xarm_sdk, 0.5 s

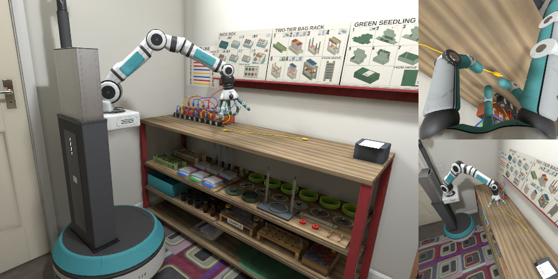R 598 -375 897, 9 -11 -99, 15 98 -9, 40, tips 0 -28 133, 113 -37 129, 17 23 133, -16 23 133, -113 -37 129. Base. Camera -622 -1312 1173, 71 65 -27, 68 -74 2
arm.set_servo_cartesian([598.4, -374.9, 897.0, -174.8, 6.3, 171.7])
arm.set_gripper_position(216)
arm.move_thumb(0.0, -28.4, 132.9)
arm.move_index(112.8, -36.6, 129.2)
arm.move_middle(16.6, 22.5, 132.8)
arm.move_ring(-16.2, 22.9, 132.8)
arm.move_little(-112.5, -36.6, 129.3)
base.move(0.0, 0.0, 0.0)

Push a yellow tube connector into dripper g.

arm.set_servo_cartesian([607.8, -333.9, 892.6, -176.8, 0.6, 205.5])
arm.set_gripper_position(217)
arm.move_thumb(0.0, -28.7, 132.6)
arm.move_index(112.3, -36.7, 129.3)
arm.move_middle(16.1, 23.1, 132.9)
arm.move_ring(-16.5, 23.3, 132.9)
arm.move_little(-112.4, -37.1, 129.4)
